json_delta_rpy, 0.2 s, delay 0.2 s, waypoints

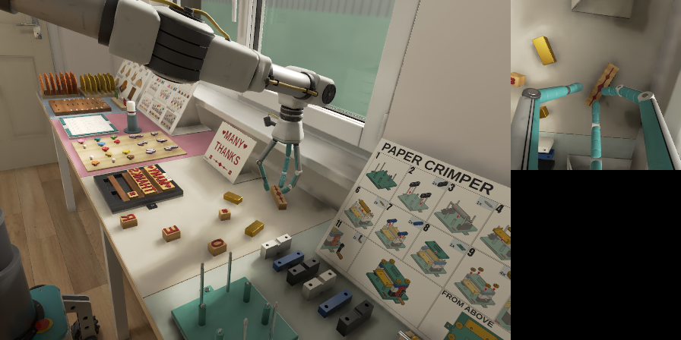R 707 -274 52, -1 1 -100, 91 -42 -2, 33, tips 0 -34 200, 15 9 200, -15 8 200. Base. Camera 140 -860 495, 56 70 -44, 80 -59 9

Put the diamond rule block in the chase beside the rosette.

{"arm": {"position": {"x": 7.8, "y": -4.2, "z": -3.5}, "rotation": {"roll": -0.5, "pitch": -0.7, "yaw": -0.3}, "thumb": {"thumb_x": 0.0, "thumb_y": -0.3, "thumb_z": 0.2}, "index": {"index_x": -0.2, "index_y": 0.0, "index_z": 0.0}, "middle": {"middle_x": 0.2, "middle_y": 0.5, "middle_z": -0.3}}}
